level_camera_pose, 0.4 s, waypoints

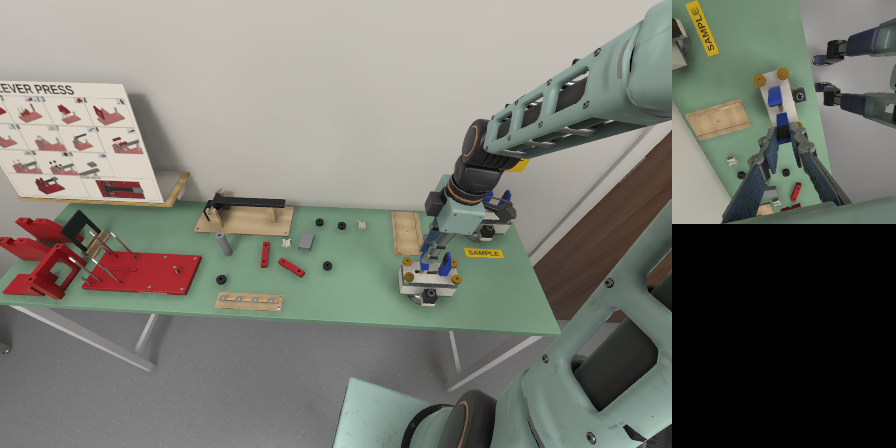R 207 529 360, -9 100 0, -7 0 -100, 19. Base. Camera 712, 0 77 64, 100 0 0
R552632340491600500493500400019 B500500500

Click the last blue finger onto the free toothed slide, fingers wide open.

R551633340491600500493499400010
